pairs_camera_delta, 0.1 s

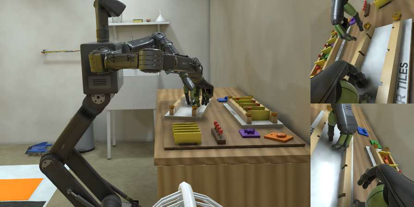R 223 -1 1726, 3 98 21, 65 -18 74, 32, tips 15 24 124, 24 70 125, 6 71 125, -10 40 66, -21 39 59. L 189 -3 1918, 3 98 21, -50 -17 85, 16, tips 16 -31 124, 24 -62 125, 6 -62 125, -10 -40 66, -21 -39 59. Base. Camera 445, -3 -98 -21

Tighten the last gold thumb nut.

R: position x=-8 y=+7 z=-26 rotation rx=+0.2 ry=+0.0 rz=-0.1 grip=+1 thumb thumb_x=+0 thumb_y=-1 thumb_z=+0 index index_x=+1 index_y=+0 index_z=+0 ring ring_x=+0 ring_y=+0 ring_z=+0 little little_x=+0 little_y=+0 little_z=+0 | L: position x=-1 y=+14 z=+3 rotation rx=-0.3 ry=-0.1 rz=+0.1 grip=-15 thumb thumb_x=+3 thumb_y=-5 thumb_z=+0 index index_x=+0 index_y=+0 index_z=+0 middle middle_x=+0 middle_y=+1 middle_z=+0 ring ring_x=+0 ring_y=+0 ring_z=+0 little little_x=+0 little_y=+0 little_z=+0 | base forward=+0 left=+0 turn_left=+0.0
